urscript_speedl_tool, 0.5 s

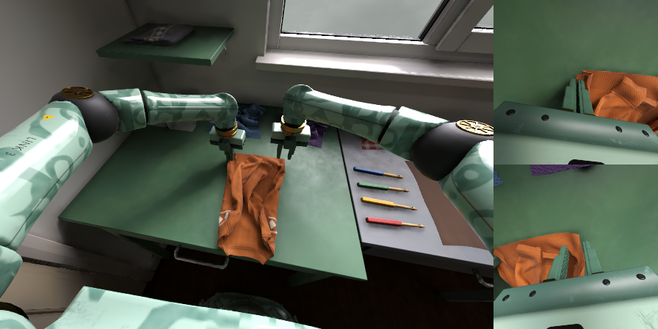R 131 457 398, 0 100 1, 99 0 -14, 26. L -62 491 420, 1 100 0, 97 -1 -24, 2. Base. Head 8 52. Camera 1267, 0 79 61, 100 0 0

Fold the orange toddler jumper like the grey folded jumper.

speedl(in_tool([-0.008, 0.016, -0.010, 0.00, 0.00, 0.00]), a=5) # right
rq_move(194) # right
speedl(in_tool([0.001, 0.004, -0.026, -0.01, 0.00, -0.05]), a=5) # left
rq_move(255) # left
set_base([0.000, 0.000, 0.000])
set_head([0.00, 0.00])
